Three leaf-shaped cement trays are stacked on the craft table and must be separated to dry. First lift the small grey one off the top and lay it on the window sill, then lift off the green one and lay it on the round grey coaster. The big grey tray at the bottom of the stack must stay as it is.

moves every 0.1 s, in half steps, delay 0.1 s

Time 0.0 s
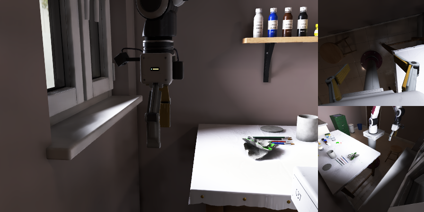C511 R498552410500600500516500599144

hold
R508500508500504502500
R520502523502508502495
R539504546501516506500
R557508568500522508495
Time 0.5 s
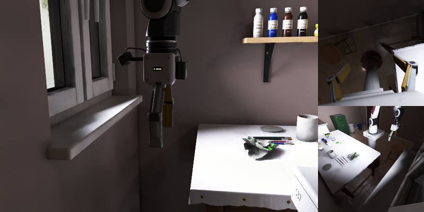C511 R501552413499600500521500598139

R571508585502528511500
R579510595501532513496
R585510599503534513500
R587510599503534513497
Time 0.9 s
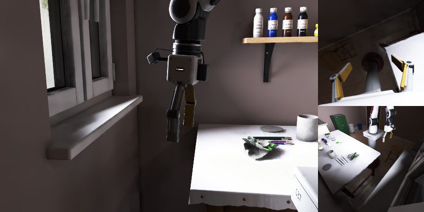C511 R515554429491600501538503592132

R587510599504534511500
R587512599504534511496
R585512599504534511500
R585514599504534511496
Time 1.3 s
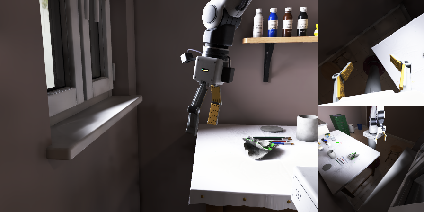C511 R530556446483599505556505582125

R584514601504534511500
R586516601504534511497
R586516601504534511500
R586518601504536511496
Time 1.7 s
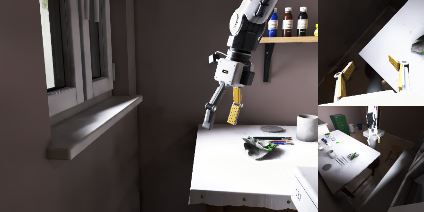C511 R545559464477597510572510569118

R586518601502536511500
R587520599502534511497
R584520601504534511500
R585520599504534511496
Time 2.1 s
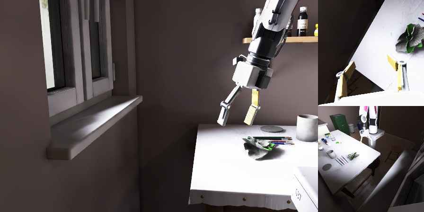C511 R561562482473595516584515553111

R585520599504534511500
R587520599504534511497
R585522599504534511500
R585524599504534511497
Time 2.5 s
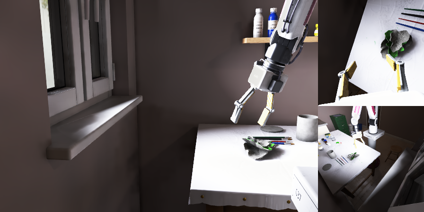C511 R574565497470593522591520537104

R583522596502534511500
R580522593502532511500
R566518580502528509500
R551514558503522507500
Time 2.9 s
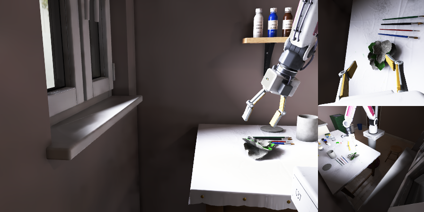C511 R589569514469591529595527518101

R531508536503514505500
R515502518
R505502507
hold
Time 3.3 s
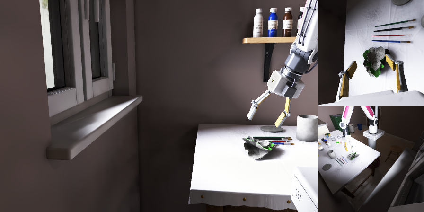C511 R595570520468589532595530511101

hold
hold
R500500500
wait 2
R500514508
R502532517
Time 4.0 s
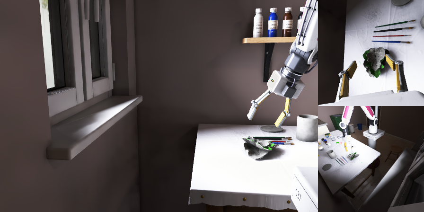C511 R595571520469589532595530511101

R503552525500498500500
R504560529
R502558527
R499550524
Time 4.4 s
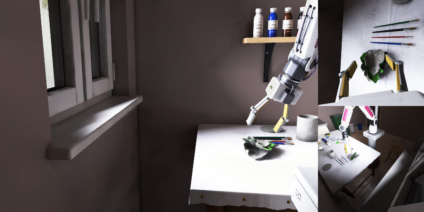C511 R595579524468589532595530512101

R496538518
R495530513
R494524511
R494520509
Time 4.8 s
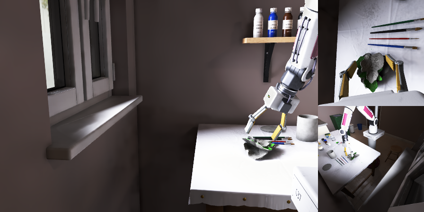C511 R594586528468589532595530512101

R495514505
hold
hold
hold
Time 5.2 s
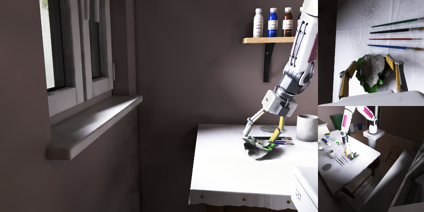C511 R594588528468589532595530512101

R500500500500500500475
hold
hold
hold
hold
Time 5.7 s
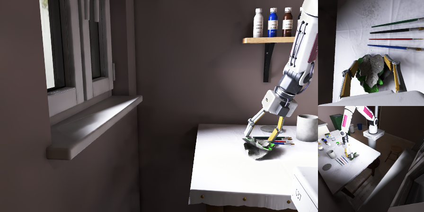C511 R594588528468589532595530512089

hold
R500498500
R500488500
R500476500
R500458500
R500450500
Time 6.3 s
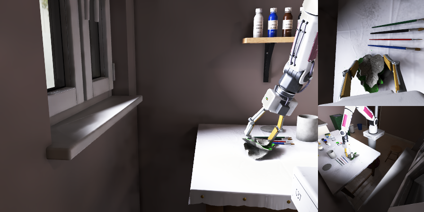C511 R594586528468589532595529512089

R500450500
R500462500
R500478500
R500490500
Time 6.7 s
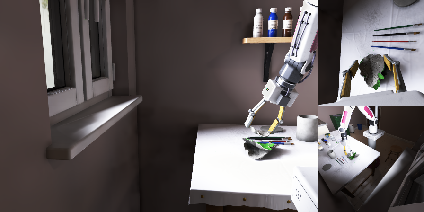C511 R594578528468589532595529512089

hold
hold
hold
R498482500
R493462496500498500500
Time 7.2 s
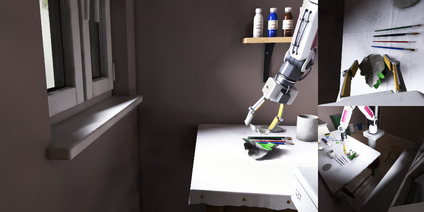C511 R594577528468589532595530512089

R472440486500492498500
R449430472502486498500
R421434458502478498500
R405446450502474498500
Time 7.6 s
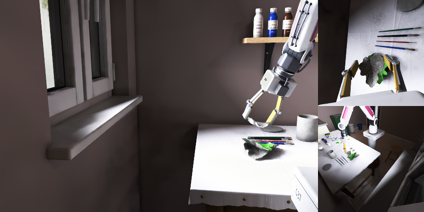C511 R588567525467589532594528517089

R394456444503470497500
R390460441505470497500
R390462443505470497500
R390464443502470498500
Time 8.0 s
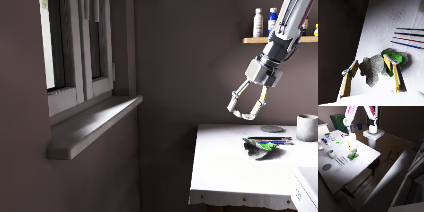C511 R572560517465589528591526532089

R389466445502470498500
R387468444502470498500
R385472446504472499500
R385472448504472499500
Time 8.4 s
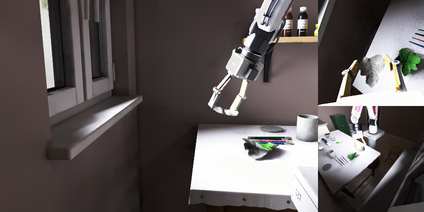C511 R549553506462589523583523550089

R385476448502472498500
R384478450502472498500
R382482451502472498500
R379484453504474499500
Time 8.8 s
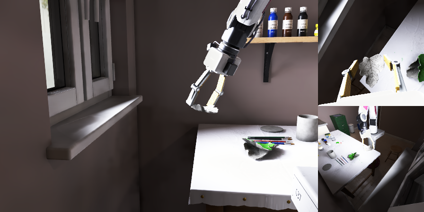C511 R531549498460590519575521563089

R379486455504474499500
R379488455504474499500
R380488457502474498500
R378490457502476498500
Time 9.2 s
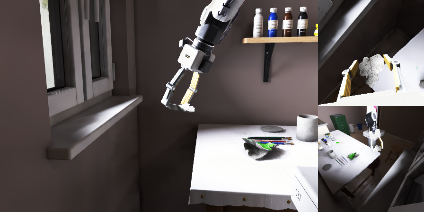C511 R510547490459590515564517574089

R378492457502476498500
R378496457504476499500
R378496459504476499500
R378496459504476499500
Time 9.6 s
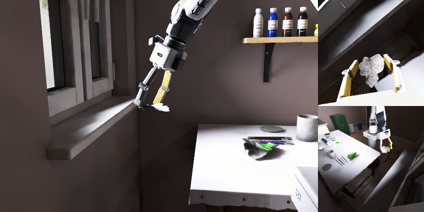C511 R488545483458590510553515584089

R378494459502476498500
R378496459502476500500
R382496461504478501500
R391496464504480501500
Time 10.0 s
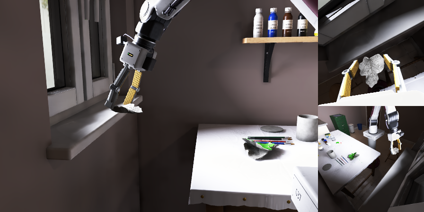C511 R463544475459591505539512591089

R414496471502484500500
R437498480502488500500
R466500488
hold
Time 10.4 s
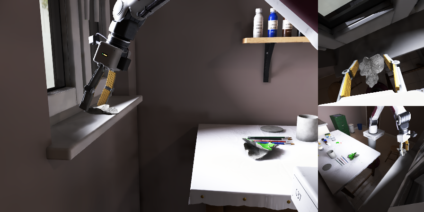C511 R450544470459591503530511595089

hold
hold
hold
R483506502
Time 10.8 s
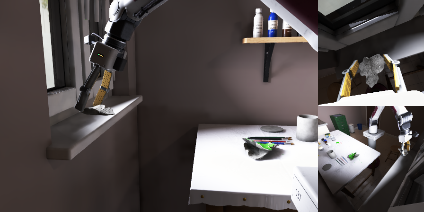C511 R448544470458591503529510595089

R464512504
R445522508500498498500
R437524509
R443528508
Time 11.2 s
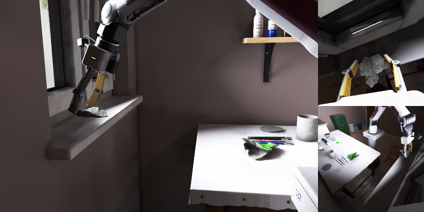C511 R440547471459591503528510595089

R456526505
R473524502
R485522503500500502500
R494520501
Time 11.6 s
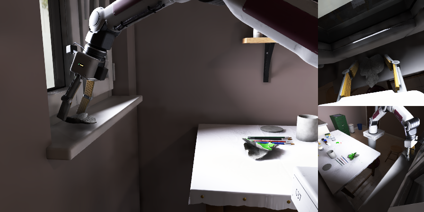C511 R434551471459591503528510595089

R496520501
hold
hold
hold
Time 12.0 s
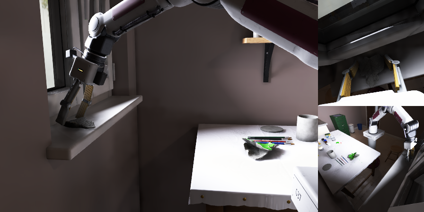C511 R433554472459591502528510595089

R502500500500500500517
hold
hold
hold
hold
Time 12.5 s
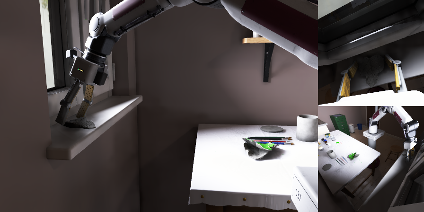C511 R433554472459591502528510595106

hold
R500498500
R506486499
R513472499
R525460497
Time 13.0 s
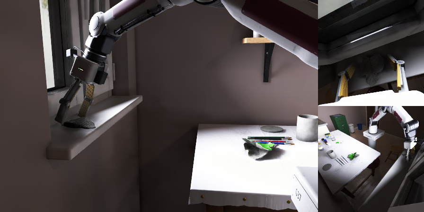C511 R434553472459591502528510595106

R538456496
R559456493
R572460487
R570470487
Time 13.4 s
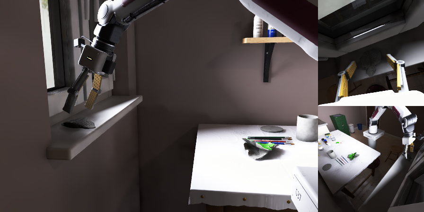C511 R443544470458591503528510595106

R554478489
R532488495
hold
hold
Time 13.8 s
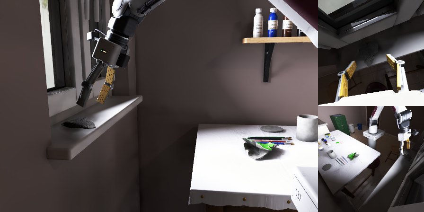C511 R450541469458591503528510595106

hold
R517504506500506498500
R538506515500514498503
R570510526498526498500
